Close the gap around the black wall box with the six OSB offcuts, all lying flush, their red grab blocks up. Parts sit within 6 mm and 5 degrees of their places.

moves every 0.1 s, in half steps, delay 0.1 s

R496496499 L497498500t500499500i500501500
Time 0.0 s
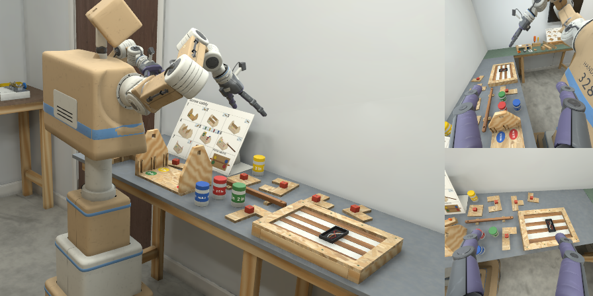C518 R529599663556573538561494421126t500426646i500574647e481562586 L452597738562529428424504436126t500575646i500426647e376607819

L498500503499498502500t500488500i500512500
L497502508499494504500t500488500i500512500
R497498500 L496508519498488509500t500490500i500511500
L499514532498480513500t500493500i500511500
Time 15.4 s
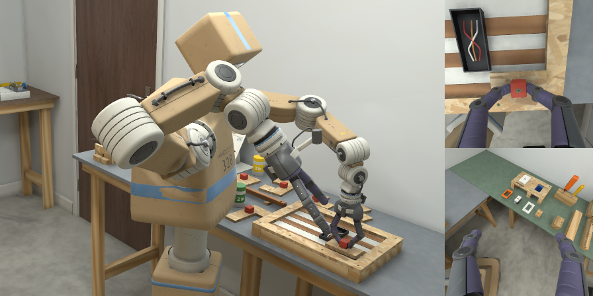C518 R557599468566573485484494402126t500426646i500574647e467562451 L610687609506600506574499433019t500518645i500482645e576594643

L497510500t500482492i500525489
L499506502t500485494i500522492
L499502502t500487495i500520493
Lt500488496i500518494
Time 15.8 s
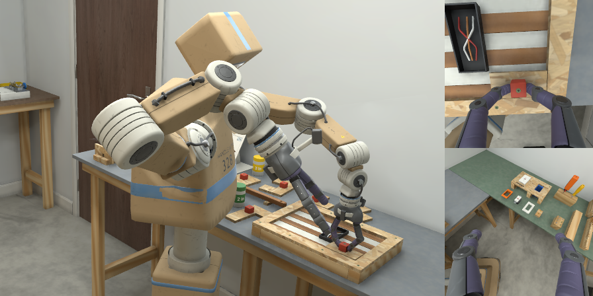C518 R557599468566573485484494402126t500426646i500574647e467562451 L610690608506600506574499433020t500518645i500481646e576596642

Lt500489496i500517494
Lt500490496i500515495
Lt500492497i500511496
Lt500497499i500504499
L497496500t500501500i500499500
L496488502t500503500i500497500
L498474503497498500500t500505500i500495500
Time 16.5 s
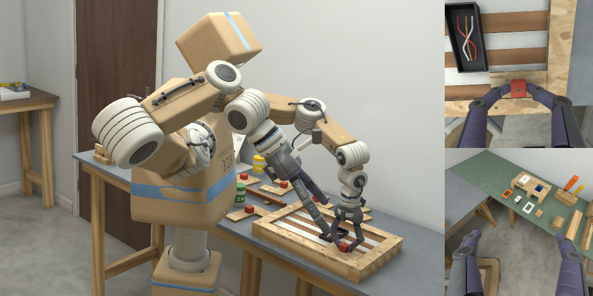C518 R557599468566573485484494402126t500426646i500574647e467562451 L610689608506600506574499433024t500520646i500480646e576596642

L498452506t500511500i500490500
L497438515498496499500t500509500i500492500e505452521
L496446546498484496500t500505500e504454552
L495466581495472494500e503470591
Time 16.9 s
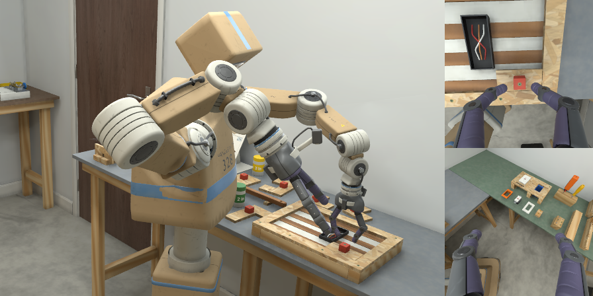C518 R557599468566573485484494402126t500426646i500574647e468562451 L610679610507600504576498435043t500530646i500471646e576589646

L495484595494466491500
L494490600495464489500
L493494594495466489500
L493496594495466486500
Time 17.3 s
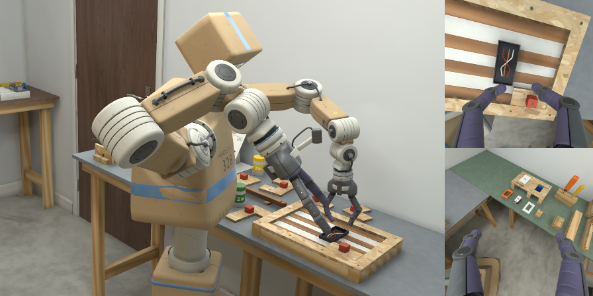C518 R557599468566573485484494401126t500426646i500574647e467562452 L610676630513599503589490456044t500531646i500470646e576585667

L493498594493466485500
L493500594492468487500
L492500596491468488500
L493498597491466488500
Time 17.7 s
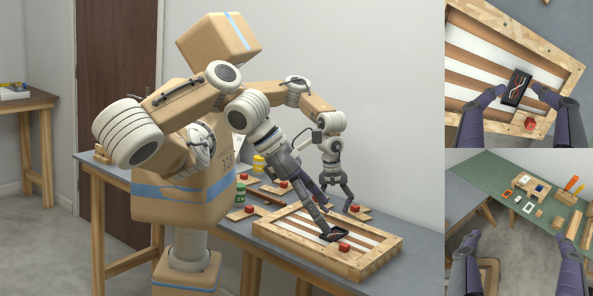C518 R557599468566573485484494401126t500426646i500574647e468562451 L609676649522597502596478480044t500531646i500470646e569586687

L493498597490466490500
L493498597488466493500
L495498595485468497500
L496498594484468498500
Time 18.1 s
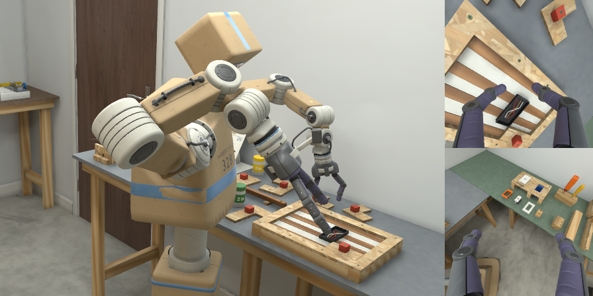C518 R557599468566573485484494401126t500426646i500574647e468562451 L608676670528596500596472507044t500531646i500470646e557589705

L497498592482468501500
L495498591482470504500
L495498591481470506500
L495496588481468506500
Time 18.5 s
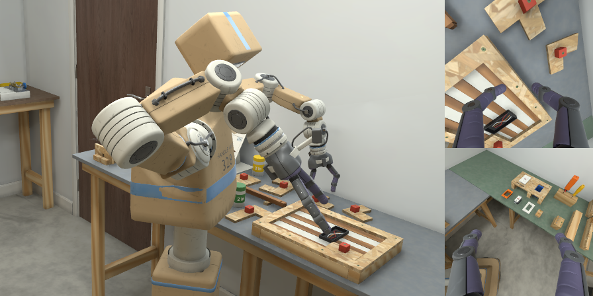C518 R557599468566573485484494401126t500426646i500574647e468562451 L607677689527596494592476532044t500531646i500470646e544591716

L495496588480468507500
L496498584481470509500
L496502586483470510500
L496508586484470508500
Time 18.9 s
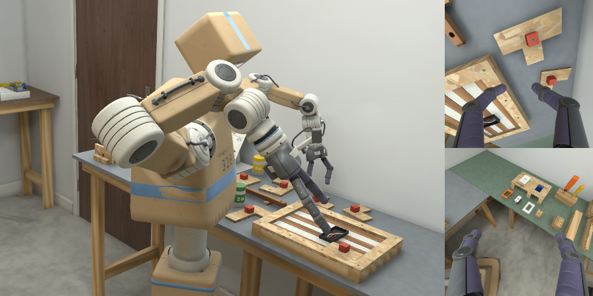C518 R557599468566573485484494402126t500426646i500574647e468562451 L607677708524596485583488555044t500531646i500470646e539592719

L495522585485470507500
L495536578488472503500
L496542559493478502500
L497540538496486502500
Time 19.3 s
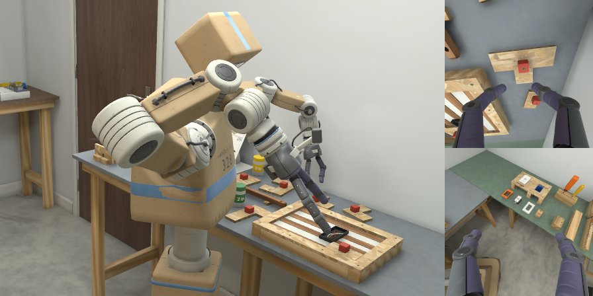C518 R557599469566573485484494402126t500426646i500574647e468562451 L606683725523595479570499571044t500531646i500470646e543595716

L497532518
L498520506
L499506502501498498500
L498500499
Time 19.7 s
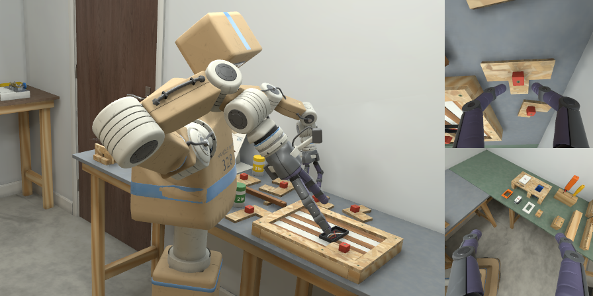C518 R557599469566573485484494402126t500426646i500574647e468562451 L606689728523595479567500574044t500531646i500470646e547600713

hold
hold
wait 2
L497494498
L498494496
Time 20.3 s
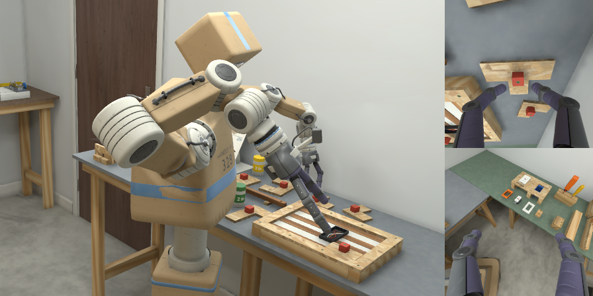C518 R557599469566573485484494402126t500426646i500574647e468562451 L606690728523595479567500574044t500531646i500470646e547600713

hold
hold
hold
L498504496
L499512494
